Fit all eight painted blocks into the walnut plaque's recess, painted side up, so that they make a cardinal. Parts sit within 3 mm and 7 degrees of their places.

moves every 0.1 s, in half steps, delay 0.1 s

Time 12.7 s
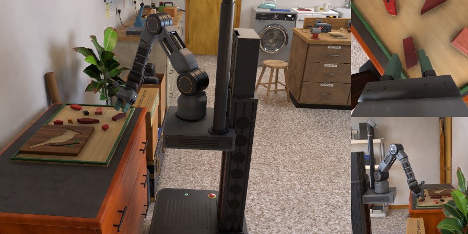C525 R431682658462574445417499556041e482572659

R500510500
hold
hold
R500500500498500500484
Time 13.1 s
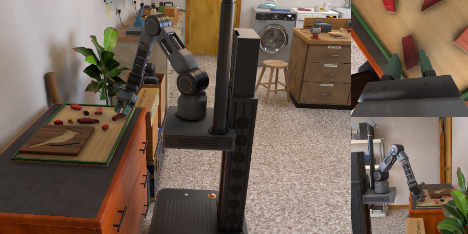C525 R431685658462574445417499556041e481573660

hold
R500500500500500500500
hold
hold
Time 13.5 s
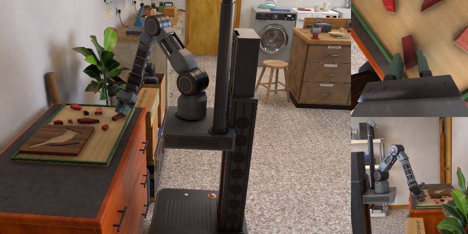C525 R431685658462574444417500556030e480574660

hold
R500500500500500500495
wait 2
R500490500
R498480498
R491466491502500500500
R479458477504498499500
